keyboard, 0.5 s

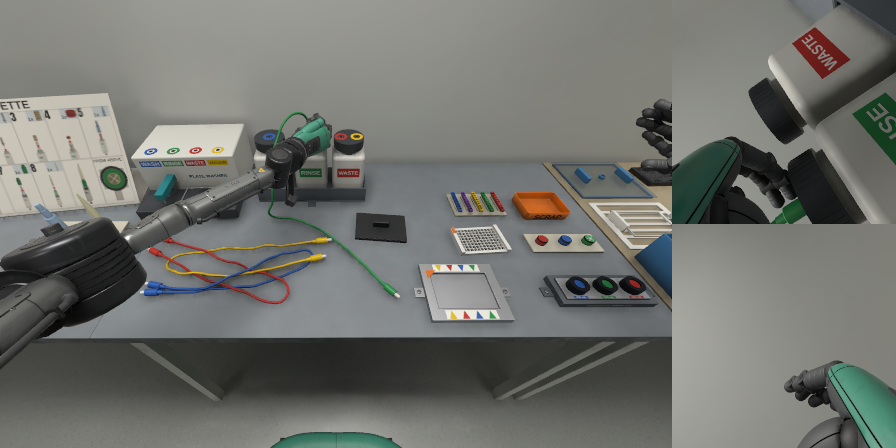R 454 201 360, -86 -8 50, 50 -29 82, 96, tips 15 -12 123, 21 106 124, 4 106 125, -13 107 122, -28 104 102. L -72 357 667, -29 9 95, -96 0 -29, 25, tips 15 -27 124, 23 -66 125, 6 -67 125, -10 -40 65, -21 -39 59. Base. Head 0 43. Camera 566, 0 73 68, 100 0 0

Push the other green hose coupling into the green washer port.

L> x2 thumb 0 -2 0 index 0 2 0
